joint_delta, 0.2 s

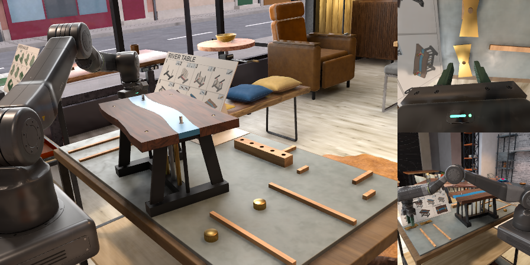R joints -48 79 24 0 77 -51, 618 513 52, 0 0 -100, -99 -15 0, 46. Torso joints 492. Base. Camera -71 -845 532, 55 76 -35, 79 -61 -8

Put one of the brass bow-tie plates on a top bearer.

R499508502500490501500 B500500500
